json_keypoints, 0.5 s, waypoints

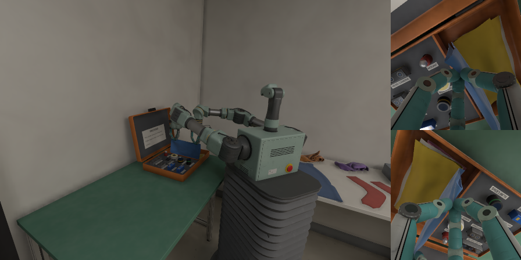R 526 179 159, 5 5 -100, -69 72 0, 0, tips 0 -14 145, 6 1 147, -4 1 147. L 658 302 157, 8 7 -99, 69 -73 0, 2, tips 0 16 144, 4 1 147, -6 1 147. Base. Camera -607 678 622, 88 -38 -28, -39 -92 4
{"right": {"points": [519.9, 172.9, 279.0, 532.7, 171.5, 159.2, 518.7, 186.3, 159.3], "thumb": [0.0, -14.3, 144.8], "index": [6.2, 0.5, 147.1], "middle": [-3.9, 0.9, 146.5]}, "left": {"points": [649.1, 294.0, 276.8, 665.7, 294.5, 157.5, 650.8, 310.2, 157.4], "thumb": [0.0, 16.2, 144.3], "index": [4.3, 1.1, 146.7], "middle": [-5.8, 1.2, 146.8]}, "base": [0.0, 0.0, 0.000]}

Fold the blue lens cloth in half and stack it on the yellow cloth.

{"right": {"points": [520.2, 171.5, 264.2, 537.3, 165.4, 144.6, 517.1, 187.8, 144.4], "thumb": [0.0, -3.3, 139.5], "index": [-15.4, -9.1, 132.3], "middle": [15.9, -8.9, 132.2]}, "left": {"points": [651.9, 289.1, 262.4, 674.8, 283.4, 143.5, 651.8, 308.7, 142.8], "thumb": [0.0, 6.5, 139.4], "index": [-16.9, 10.1, 131.2], "middle": [16.3, 9.5, 132.0]}, "base": [0.1, -0.2, 0.000]}
